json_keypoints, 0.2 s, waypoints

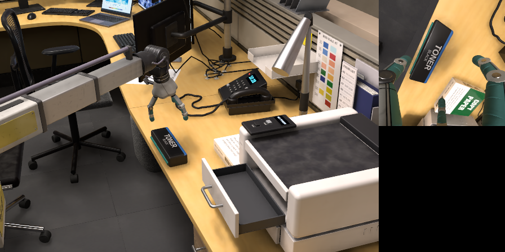R 563 -704 172, 14 -19 -97, 4 -98 19, 132, tips 0 -74 147, 64 37 147, -64 37 147. Camera -1096 -325 1019, 85 -23 -47, -28 -96 -4
{"arm": {"points": [546.3, -681.9, 288.8, 559.6, -629.9, 157.3, 566.3, -778.7, 186.9], "thumb": [0.0, -73.7, 146.6], "index": [64.2, 36.9, 146.9], "middle": [-64.2, 36.9, 146.9]}}

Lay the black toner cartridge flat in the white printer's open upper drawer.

{"arm": {"points": [545.3, -679.8, 240.6, 558.8, -629.1, 108.5, 565.8, -778.0, 140.0], "thumb": [0.0, -74.0, 147.3], "index": [64.5, 37.0, 146.8], "middle": [-64.5, 37.0, 146.8]}}
